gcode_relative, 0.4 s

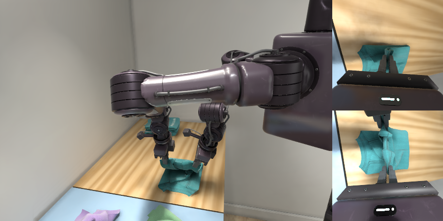R 385 79 97, 44 -7 -89, 47 -83 30, 6. L 497 144 94, 16 -26 -95, 48 -82 31, 7. Base. Camera -87 700 610, 67 -66 -34, -71 -71 -3

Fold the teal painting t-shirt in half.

T1 G91 G1 X-7.8 Y13.8 Z-29.5 A0.0 B0.0 C0.0 S6.9
T2 G91 G1 X-7.5 Y13.8 Z-28.6 A-0.5 B-0.1 C0.0 S6.8
